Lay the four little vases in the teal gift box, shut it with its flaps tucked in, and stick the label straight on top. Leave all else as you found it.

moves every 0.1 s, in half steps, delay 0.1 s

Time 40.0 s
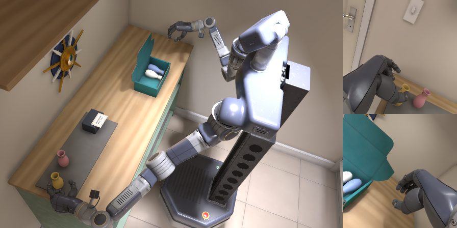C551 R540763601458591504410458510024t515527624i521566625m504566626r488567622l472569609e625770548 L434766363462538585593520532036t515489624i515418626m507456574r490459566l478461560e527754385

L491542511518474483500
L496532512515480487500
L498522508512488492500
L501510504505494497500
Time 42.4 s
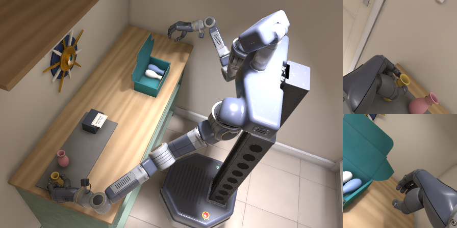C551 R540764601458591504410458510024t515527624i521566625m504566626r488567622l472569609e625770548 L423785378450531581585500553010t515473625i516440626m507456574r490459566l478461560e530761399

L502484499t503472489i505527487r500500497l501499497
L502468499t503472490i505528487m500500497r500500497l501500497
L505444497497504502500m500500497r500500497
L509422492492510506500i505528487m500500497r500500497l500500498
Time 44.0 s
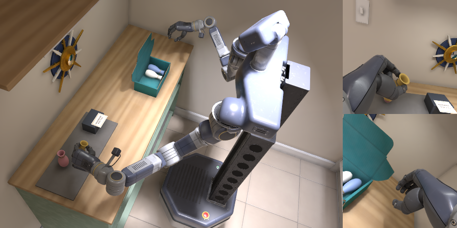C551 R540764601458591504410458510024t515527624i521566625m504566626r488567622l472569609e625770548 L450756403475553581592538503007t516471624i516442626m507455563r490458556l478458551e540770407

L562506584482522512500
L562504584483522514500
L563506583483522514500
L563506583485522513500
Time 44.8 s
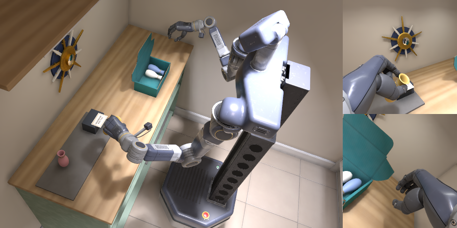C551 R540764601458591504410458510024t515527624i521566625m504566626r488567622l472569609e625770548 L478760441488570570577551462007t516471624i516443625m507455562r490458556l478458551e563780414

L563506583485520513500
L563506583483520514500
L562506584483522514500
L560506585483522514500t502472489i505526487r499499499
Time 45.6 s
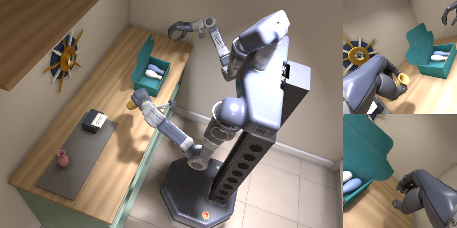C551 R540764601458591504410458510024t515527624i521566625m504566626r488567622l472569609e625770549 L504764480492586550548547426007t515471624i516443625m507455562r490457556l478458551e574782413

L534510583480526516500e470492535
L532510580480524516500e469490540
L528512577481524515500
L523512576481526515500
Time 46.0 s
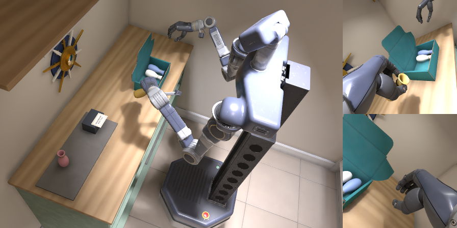C551 R540764601458591504410458510024t515527624i521566625m504566626r488567622l472569609e625770548 L512767498490592537526538411007t515471624i516443625m507455562r490457556l478458551e567780420

L522512575480526516500
L520512573480524516500
L520512573480524516500
L522512575480524516500
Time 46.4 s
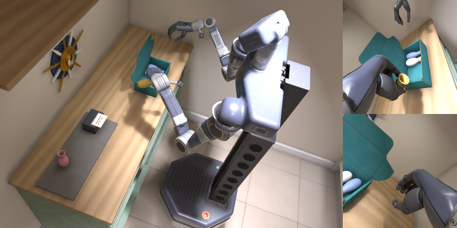C551 R540764601458591504410458510024t515527624i521566625m504566626r488567622l472569609e625770549 L516771515485596524504525403007t515471624i516443625m507455562r490457556l478458551e559776430

L520512576480524516500
L520514576481526515500
L520514573481524515500
L522512568481522515500
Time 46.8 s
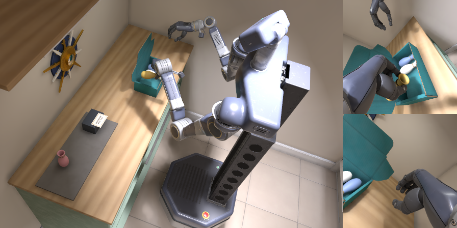C551 R540764601458591504410458510024t515527624i521566625m504566626r488567622l472569609e625770548 L520774532477597512483508402007t515471624i516443625m507455562r490457556l478458551e552767442

L516508552486518512500
L510504532493512507500
L506500513498506504500
hold
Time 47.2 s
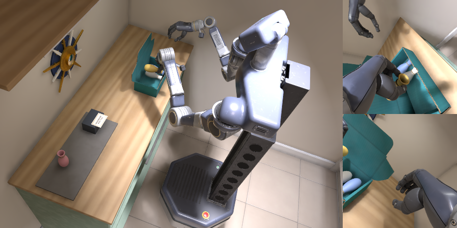C551 R540764601458591504410458510024t515527624i521566625m504566626r488567622l472569609e625770548 L523777544469595504470494405007t515471624i517443625m507455562r490457556l478458551e549759452

hold
hold
L499512498t505473490
L494526499
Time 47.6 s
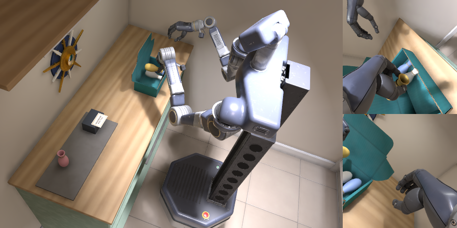C551 R540764601458591504410458510024t515527624i521566625m504566626r488567622l472569609e625770548 L523777545469595504469494405007t515471624i517443625m507455562r490457556l478458551e549759453

L491546497
L489558498503498501500
L489562498
L491556497
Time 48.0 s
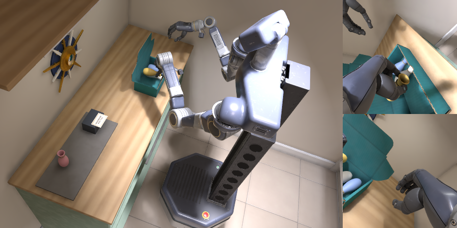C551 R540764601458591504410458510024t515527624i521566625m504566626r488567622l472569609e625770548 L521786545469595505470495405007t516471624i517443625m507455562r490457556l478458551e550761450

L493548497
L496538498
L499524498
L501514497
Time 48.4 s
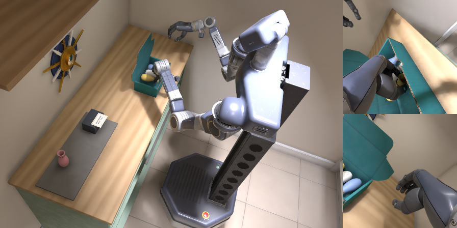C551 R540764601458591504410458510024t515527624i521566625m504566626r488567622l472569609e625770548 L519798545469595505470495405007t516471624i517443625m507455562r490457556l478458551e551763448

L501506497
hold
hold
Lt503479493i503520491
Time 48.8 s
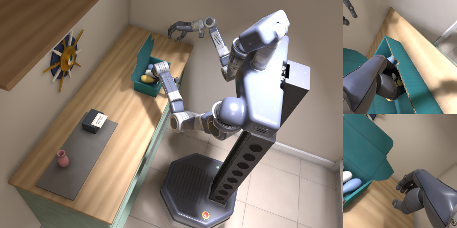C551 R540764601458591504410458510024t515527624i521566625m504566626r488567622l472569609e625770548 L519800545469595505470495405007t516471624i517443625m507455562r490457556l478458551e551764448

Lt501493499i501507498
Lt500501500i499499500
Lt500502500i498498500
L503488498t501503500i499497500
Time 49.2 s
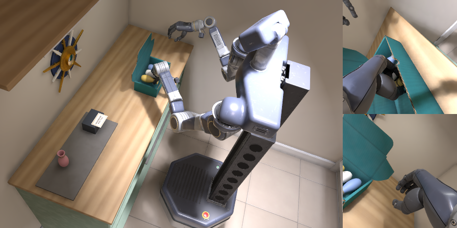C551 R540764601458591504410458510024t515527624i521566625m504566626r488567622l472569609e625770548 L519800545469595505470495405009t515472624i517442626m507455562r490457556l478458551e551764448

L505472497t500504500i499497500
L509446496t500511500i498486500m500501505r500502504l501502504
L513424494t500516500i499479500m500501504r500501504l500501503
L513410484502496496500t499512500m500501508r500502507l501502506
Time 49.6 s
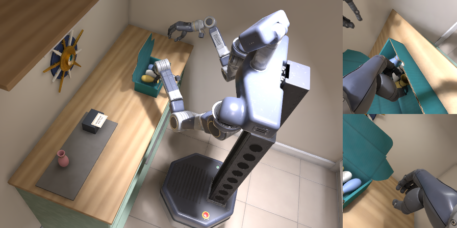C551 R540764601458591504410458510024t515527624i521566625m504566626r488567622l472569609e625770548 L520794545469595505470495405017t515478624i516436626m507455563r490458556l478459551e551763448

L509408467507490493500t500505500i500490499m499501507
L498432443514482488500m499500506r500500504l500500503
L488462426519478485500m500500504r500500502l500500502
L483480417520476484500r500500502e529546447
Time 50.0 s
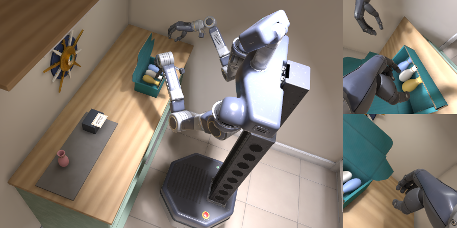C551 R540764601458591504410458510024t515527624i521566625m504566626r488567622l472569609e625770548 L522776538473596509477502403036t515489624i515418625m506457572r490459563l478461557e550764446

L483484417520474484500m500500501
L483486417520474484500r500500502l501500501
L481486419520474484500
L481486419520474484500
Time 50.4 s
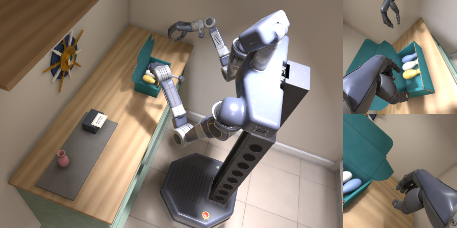C551 R540764601458591504410458510024t515527624i521566625m504566626r488567622l472569609e625770549 L518772521482596521498520402036t515488624i515418625m506457574r490459565l478461559e557774434

L483484417522474485500
L482486416522474485500
L480486417520474484500
L474486416522476483500
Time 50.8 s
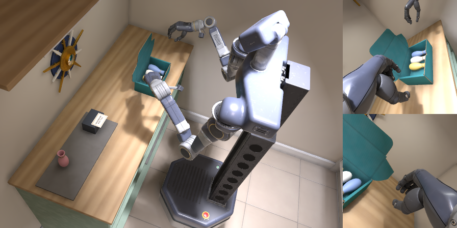C551 R540764601458591504410458510024t515527624i521566625m504566626r488567622l472569609e625770549 L514768503488593534520536409036t515488624i515418625m506457574r490459566l479461559e566780422

L471488414522476483500
L465490413520474484500
L461492410520474484500
L454494408522476485500
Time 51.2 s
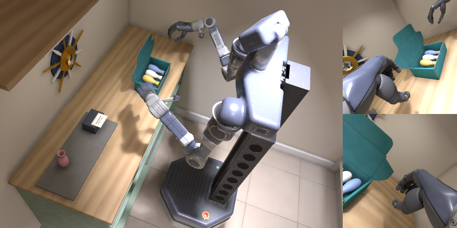C551 R540764601458591504410458510024t515527624i521566625m504566626r488567622l472569609e625770549 L507765485492588547542546422036t515488624i515418625m506457574r490459566l479461559e574782414

L449494407522476485500
L443496408520476484500
L438498409519476485500
L437500410517478486500
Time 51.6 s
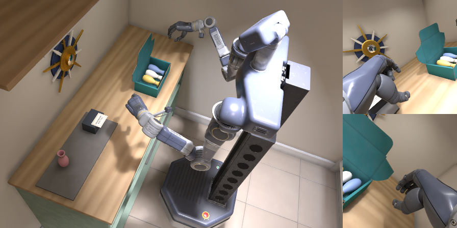C551 R540764601458591504410458510024t515527624i521566625m504566626r488567622l472569609e625770549 L496764465492580560561551440036t515488624i515418625m506457574r490459566l479461559e576782412

L435500411518478488500
L435500411518478488500
L437500410518478488500
L438500412519478485500
